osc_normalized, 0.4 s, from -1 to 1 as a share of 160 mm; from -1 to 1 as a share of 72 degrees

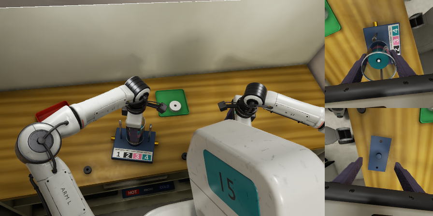R 418 -249 109, 0 -1 -100, 96 -27 0, 93. L 478 108 116, 0 0 -100, -96 27 0, 68. Camera 43 187 990, 50 -19 -85, -19 -98 11

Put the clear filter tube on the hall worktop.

[0.000, 0.000, 0.056, 0.000, 0.000, 0.000, -0.45, -0.002, 0.002, 0.491, 0.000, 0.000, 0.000, -0.02]
